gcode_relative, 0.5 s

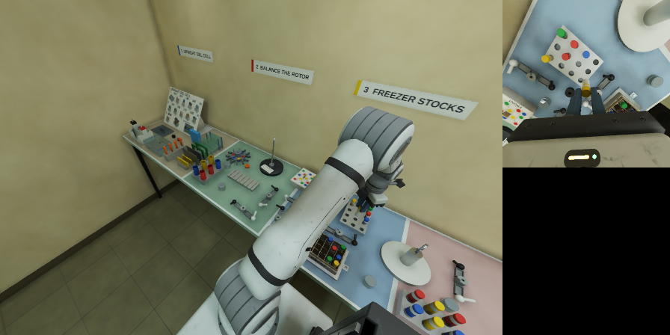R -71 -571 934, 0 -1 -100, -73 69 -1, 17. Base. Camera -23 86 1581, 48 -57 -67, -76 -64 0

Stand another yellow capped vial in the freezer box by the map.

G91 G1 X23.5 Y120.7 Z1.4 A0.0 B0.0 C0.0 S12.3
